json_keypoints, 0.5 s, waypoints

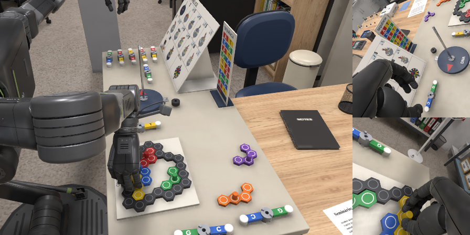R 375 -277 37, 5 -3 -100, -23 -97 1, 8, tips 15 32 124, 24 54 126, 6 56 125, -10 40 64, -21 39 58. L 387 329 284, 0 0 -100, -75 66 0, 27, tips 15 -26 124, 24 -68 125, 6 -68 125, -10 -40 66, -22 -39 59. Base. Camera 376 -760 647, 17 75 -64, 98 -21 0
{"right": {"points": [369.2, -273.7, 156.4, 378.6, -263.3, 36.4, 372.1, -290.5, 36.8], "thumb": [14.8, 32.2, 124.5], "index": [24.0, 54.4, 125.6], "middle": [6.0, 55.9, 124.8], "ring": [-9.8, 40.1, 64.5], "little": [-21.0, 39.0, 58.0]}, "left": {"points": [387.2, 328.3, 403.9, 369.7, 344.5, 284.0, 405.1, 313.1, 283.9], "thumb": [15.3, -25.7, 124.1], "index": [23.9, -67.8, 124.9], "middle": [5.9, -68.2, 125.1], "ring": [-9.9, -40.3, 66.1], "little": [-21.6, -39.3, 59.0]}, "base": [0.0, 0.0, 0.000]}

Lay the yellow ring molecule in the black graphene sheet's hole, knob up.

{"right": {"points": [369.6, -273.1, 155.7, 380.1, -258.4, 35.7, 371.6, -294.3, 36.2], "thumb": [14.6, 26.7, 124.7], "index": [24.1, 61.4, 125.7], "middle": [6.0, 61.7, 124.8], "ring": [-10.0, 40.4, 63.7], "little": [-21.4, 39.1, 57.5]}, "left": {"points": [387.2, 328.5, 403.9, 369.6, 344.6, 284.0, 405.1, 313.1, 283.9], "thumb": [15.4, -25.0, 123.8], "index": [23.9, -67.7, 124.9], "middle": [5.9, -68.7, 125.1], "ring": [-9.9, -40.3, 66.2], "little": [-21.3, -39.3, 58.8]}, "base": [0.0, 0.1, 0.000]}
